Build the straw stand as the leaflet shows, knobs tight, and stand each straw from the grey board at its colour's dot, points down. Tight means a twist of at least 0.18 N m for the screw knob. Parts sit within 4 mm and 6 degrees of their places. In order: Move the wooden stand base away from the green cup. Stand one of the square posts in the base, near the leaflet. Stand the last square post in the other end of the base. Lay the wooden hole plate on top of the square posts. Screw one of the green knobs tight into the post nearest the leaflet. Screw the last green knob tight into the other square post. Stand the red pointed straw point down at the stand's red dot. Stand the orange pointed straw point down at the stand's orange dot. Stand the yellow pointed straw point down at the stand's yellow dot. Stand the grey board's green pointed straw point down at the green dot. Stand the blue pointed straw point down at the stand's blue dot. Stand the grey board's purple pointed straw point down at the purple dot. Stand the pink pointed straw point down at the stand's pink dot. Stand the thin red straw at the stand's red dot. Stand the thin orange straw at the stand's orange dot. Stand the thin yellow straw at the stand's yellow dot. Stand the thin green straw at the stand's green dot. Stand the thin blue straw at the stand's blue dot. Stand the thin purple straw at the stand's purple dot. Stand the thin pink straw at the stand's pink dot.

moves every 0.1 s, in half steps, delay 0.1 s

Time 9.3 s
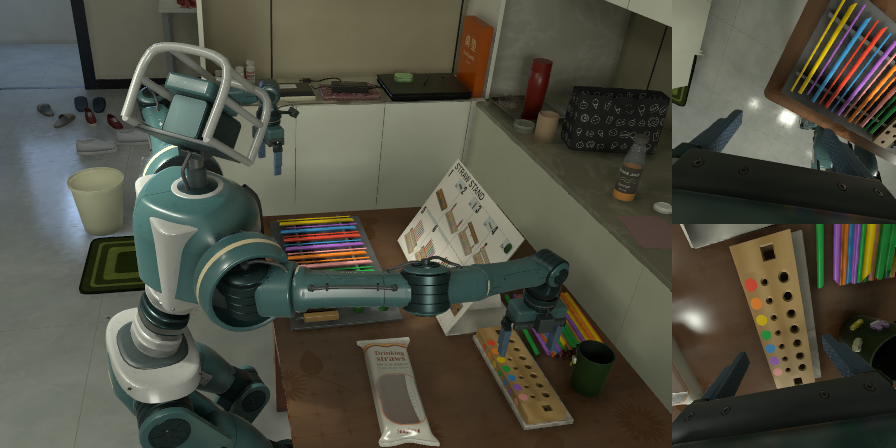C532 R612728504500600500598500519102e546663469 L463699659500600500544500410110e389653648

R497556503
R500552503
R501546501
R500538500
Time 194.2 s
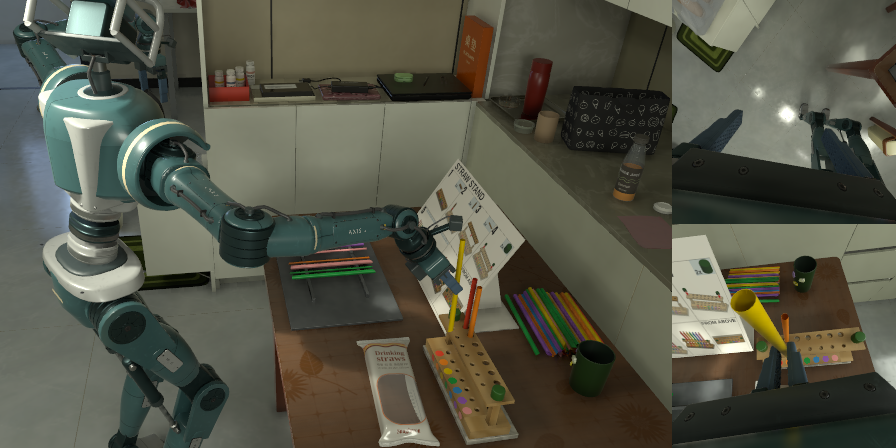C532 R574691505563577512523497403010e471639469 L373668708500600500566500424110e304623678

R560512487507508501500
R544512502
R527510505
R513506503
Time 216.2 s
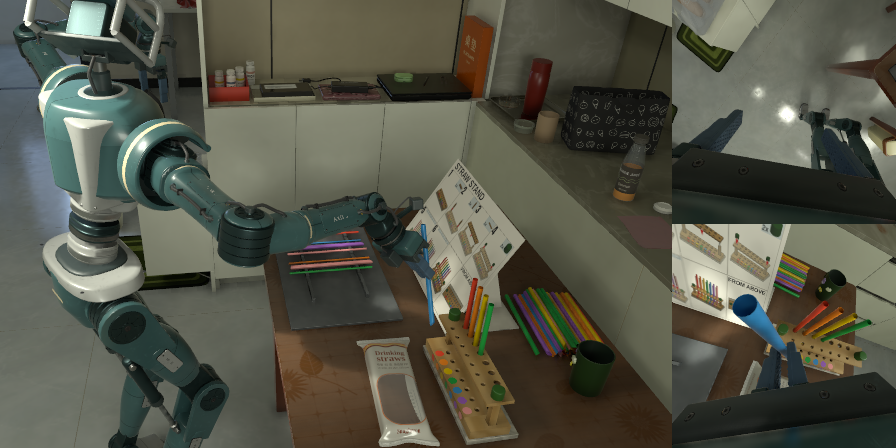C532 R560694520565576509552465422010e469638468 L373668708500600500566500425110e304623678

R554484388534536506500e488504492
R555488391534536506500
R559494410530532505500
R567500434524526503500
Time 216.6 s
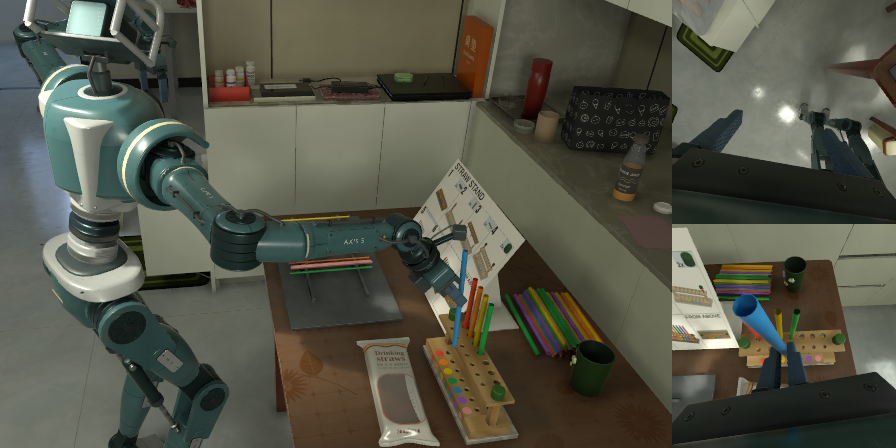C532 R572691496563577512529491405010e466639466 L373668708500600500566500424110e304623678

R565508466514514502500
R556512491504506501500
R541512505500502500500
R526510507
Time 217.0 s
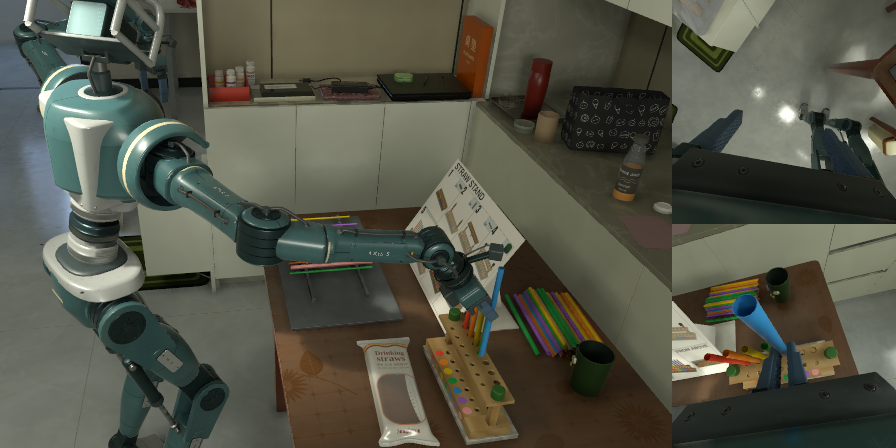C532 R586692490563576513520500402010e475641473 L373668708500600500566500424110e304623678

R511504502
R504502501
hold
hold
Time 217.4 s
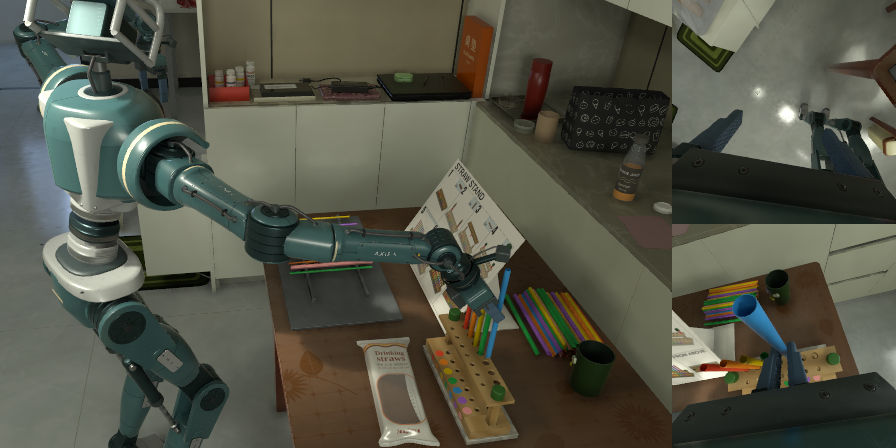C532 R588693490563576513520500402010e479641476 L373668708500600500566500424110e304623678

hold
R499502499
R497506497
R499508499
R500510500
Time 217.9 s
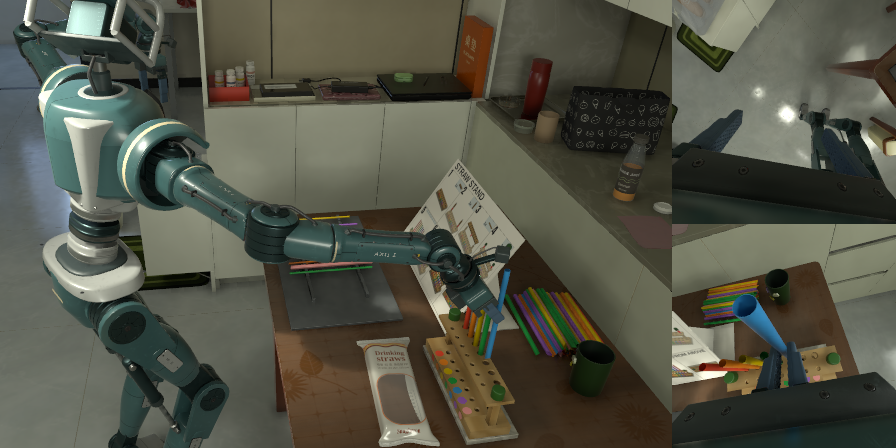C532 R588694490563576513520500402010e478641476 L373668708500600500566500424110e304623678

R501510501
R503510500
R503510500
R501510501
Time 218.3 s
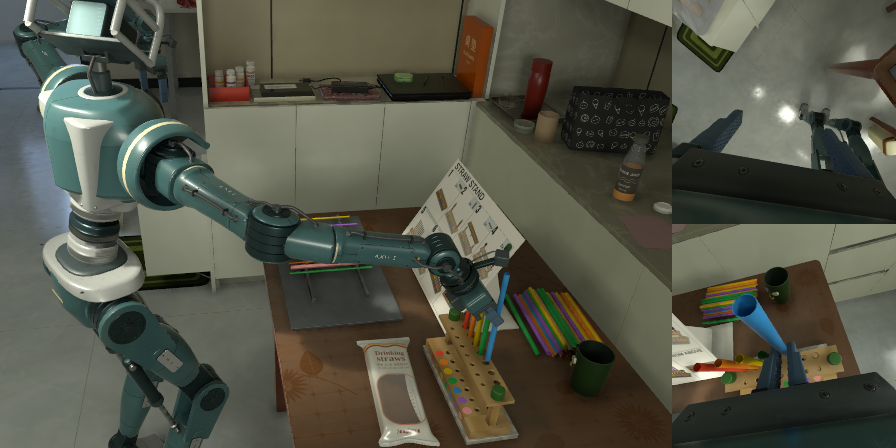C532 R588696490563576513520500402010e479642476 L373668708500600500566500424110e304623678

R501510501
R503510500
hold
R501502499
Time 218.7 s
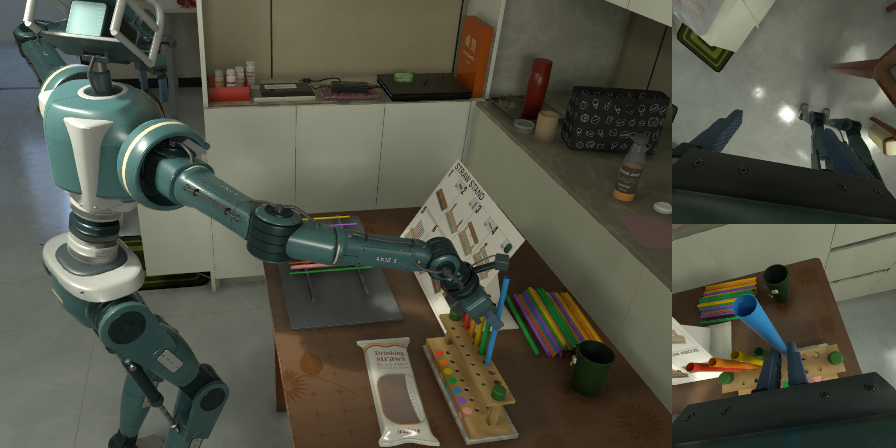C532 R589698490563577513520500402010e480642477 L373668708500600500566500424110e304623678

hold
hold
R500520500
R500540500
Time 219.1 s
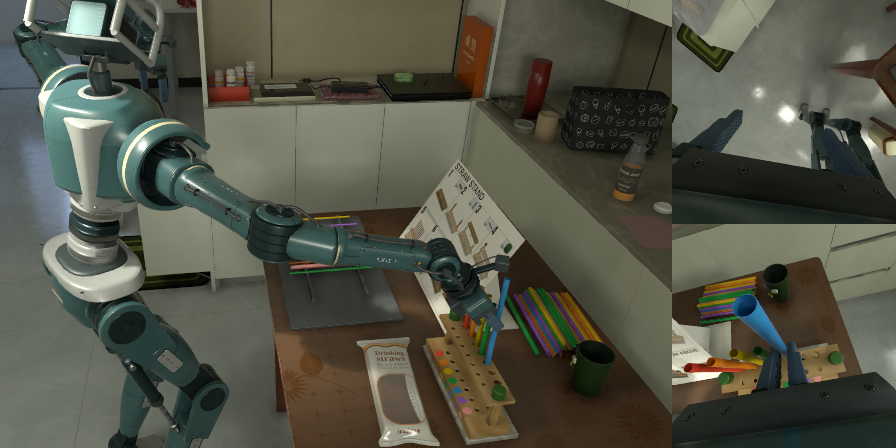C532 R589699490563576513520500402010e480642477 L373668708500600500566500424110e304623678

R500556500
R499558501
R497554500
R497550500
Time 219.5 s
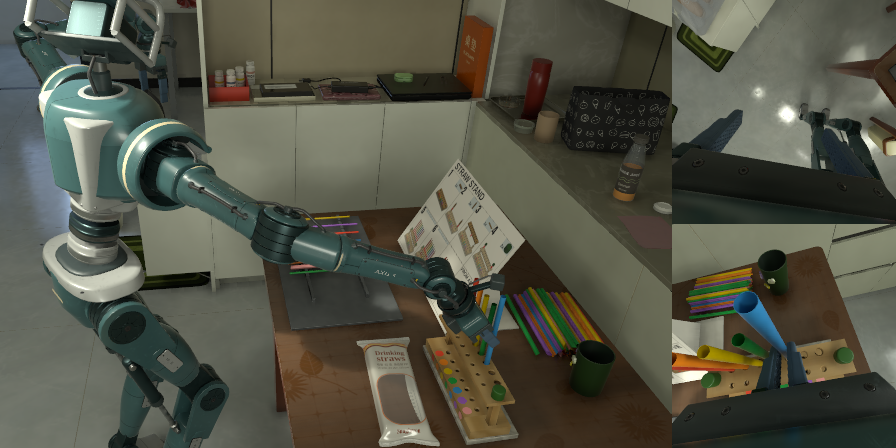C532 R588711490563577513520500402010e482644479 L373668708500600500566500424110e304623678

R500540500
R500528500
hold
R499504499
